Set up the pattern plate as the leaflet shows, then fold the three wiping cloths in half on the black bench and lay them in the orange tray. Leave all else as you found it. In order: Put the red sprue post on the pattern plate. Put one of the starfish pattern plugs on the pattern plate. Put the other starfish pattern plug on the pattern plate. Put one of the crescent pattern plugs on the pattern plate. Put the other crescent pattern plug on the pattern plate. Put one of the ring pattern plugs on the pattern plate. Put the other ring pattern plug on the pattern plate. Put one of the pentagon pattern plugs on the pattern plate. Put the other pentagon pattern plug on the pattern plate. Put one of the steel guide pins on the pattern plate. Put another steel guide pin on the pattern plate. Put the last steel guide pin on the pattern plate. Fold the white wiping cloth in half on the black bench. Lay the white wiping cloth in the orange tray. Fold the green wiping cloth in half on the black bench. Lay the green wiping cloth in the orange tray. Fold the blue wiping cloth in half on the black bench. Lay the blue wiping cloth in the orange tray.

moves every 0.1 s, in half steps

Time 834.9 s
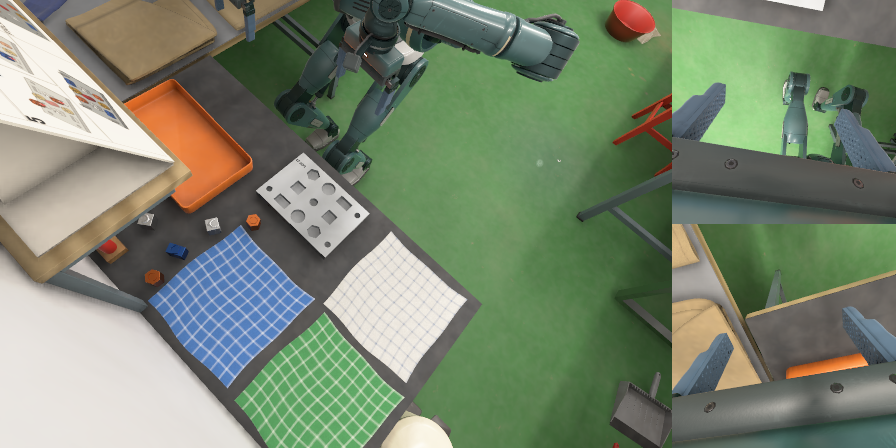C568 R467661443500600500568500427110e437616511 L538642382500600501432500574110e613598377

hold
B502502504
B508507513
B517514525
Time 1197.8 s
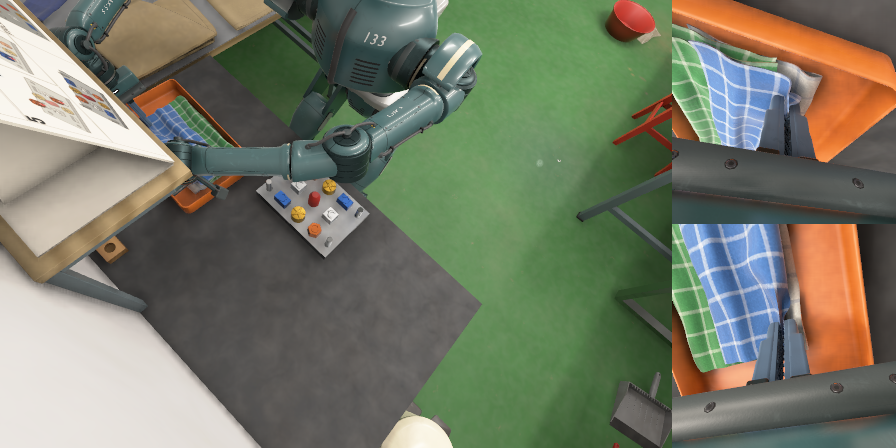C568 R417693384535593487430517431004e420638463 L447693353486592536430517431002e529631337

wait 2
R498500499
R496500498499500502510 L499500497497500501510
R497500496498500504508 L497498496496500503509
R496498495495500504513 L496498495495500504519
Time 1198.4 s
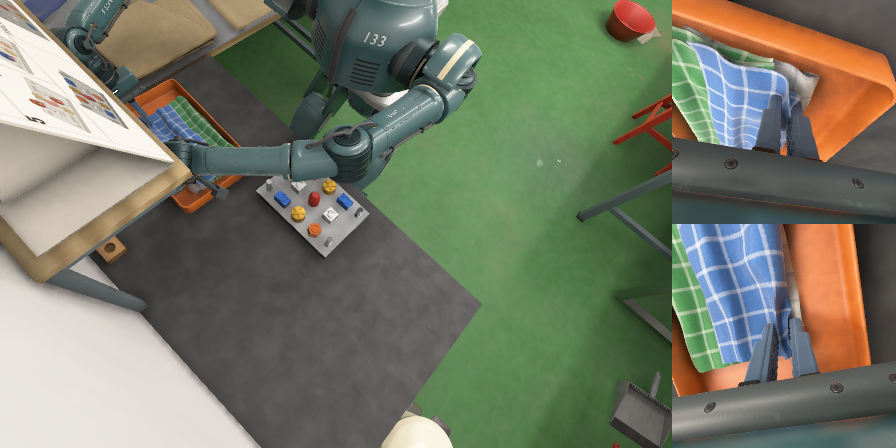C568 R416693384534593486430515431014e420638463 L447693353486593535430515431011e529631336

R494498495495500504500 L494500495495500504500
R492500494495500506500 L492500494495500506500
R493500492495500506500 L492498494495500506500
R494500495495500504520 L494498495495500504512
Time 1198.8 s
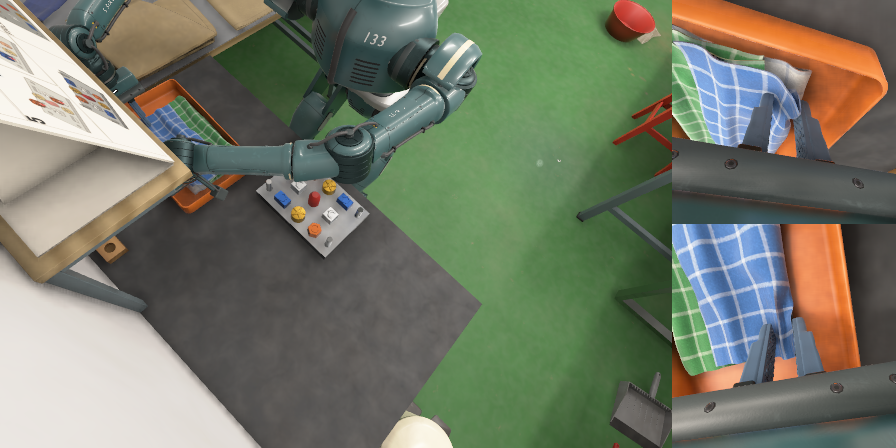C568 R415693382530594482429510430022e420638464 L445693351482593531429509430021e530630336

R497500496496500503500 L497500496496500503500
R499500497496500503500 L498500499
L498500499499500502500
hold
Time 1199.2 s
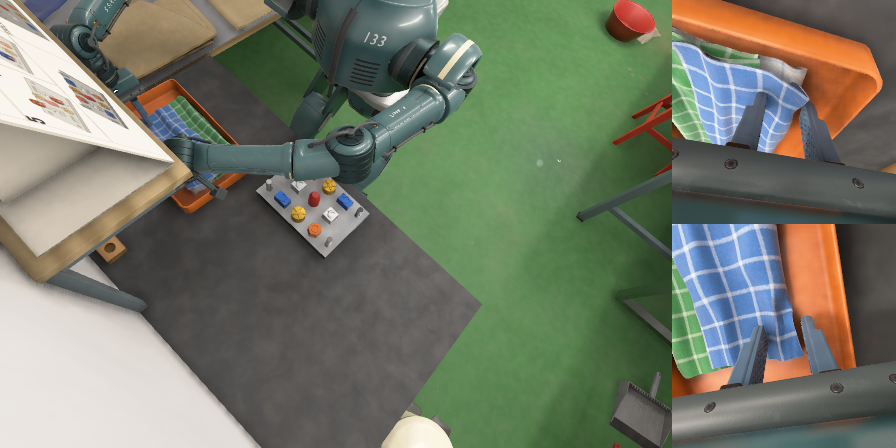C568 R414692381529594480429507430034e420638465 L445693351480593530429507430033e530630336

hold
R499494502 L500494500
R497486501499500502500 L500484500497500501500
R498472499496500503500 L500472500496500503500
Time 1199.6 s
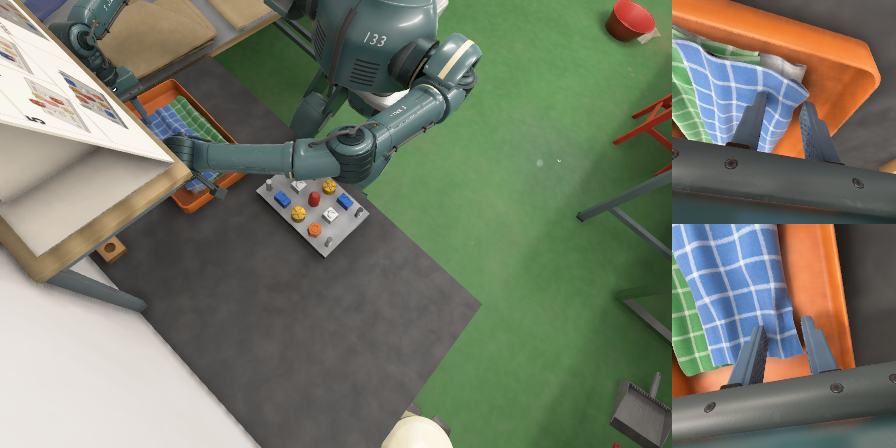C568 R414691382528594480429506430034e420638465 L444691351480594529429506430033e530628335

R501462498495500504505 L500462500495500504505
R505456503495500506500 L504454502495500506500e515460492
R512452508495500504511 L512450508495500504510
R525448522496500503500 L528450519498500504500
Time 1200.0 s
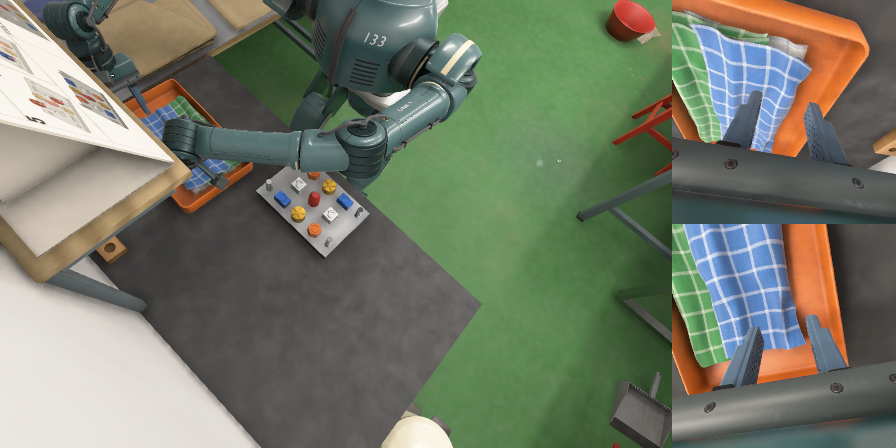C568 R415682382525594476429501430047e421635468 L446682352476594525429501430046e534621334

R540448532499500502508 L543450529499500502508
R548448538 L553448536
R550450542500500500508 L555448537500500500508
R551452544 L557450538
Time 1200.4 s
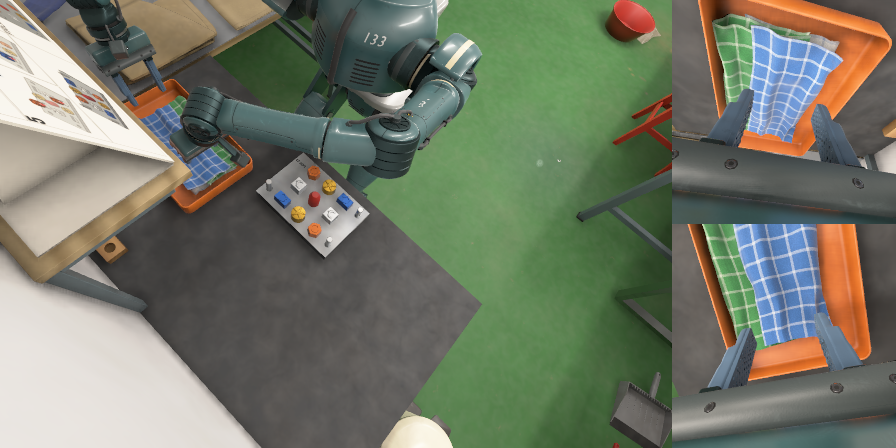C568 R425670391523594475428499430063e422632477 L457670359475594525429499430062e544610329

R552450543501498498508 L556450540500500500508
R552450543 L556450540e542454497
R552450543 L555452537e543456500
R550452542 L553454536e540462500
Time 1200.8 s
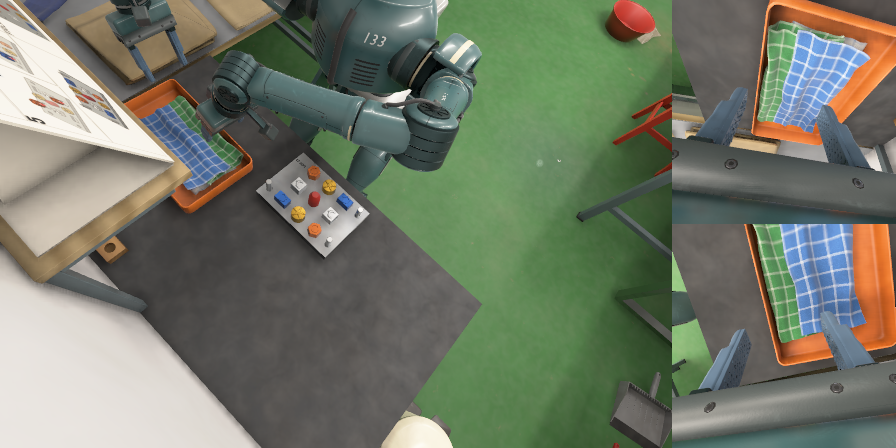C568 R437659400524594476429500430071e425630485 L469659367475594524429499430070e554600328

R544456536501500498509 L550456535501500498509
R534468526 L537468524
R521480515 L522482514
R510492507500500500500 L510492507
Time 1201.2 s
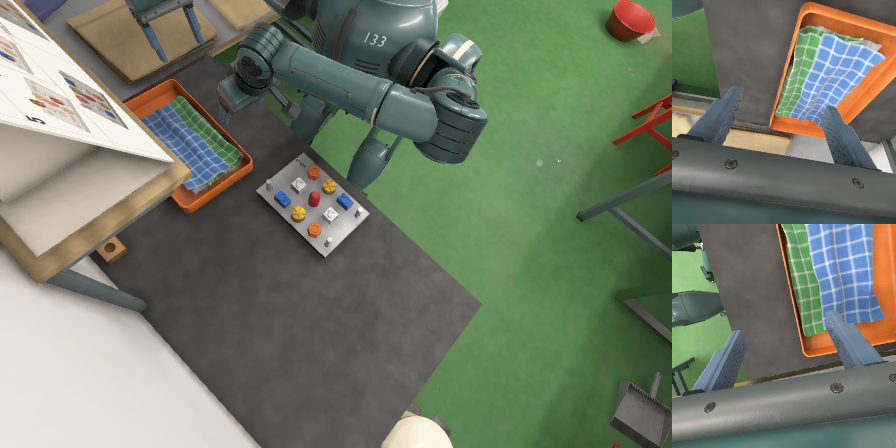C568 R444652407524594476429500430080e426629489 L478652373475594524429500429079e560595328

R501498503
hold
hold
hold
